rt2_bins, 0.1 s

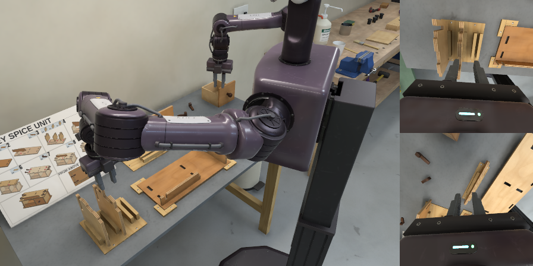R 435 -428 209, 0 0 -100, -98 -18 0, 24. L 516 285 193, 0 0 -100, -34 -94 0, 32. Base. Camera -54 784 901, 35 -72 -60, -90 -43 -1

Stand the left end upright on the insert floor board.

0 128 128 128 128 128 128 198 129 132 128 128 128 128 181 128 128 128
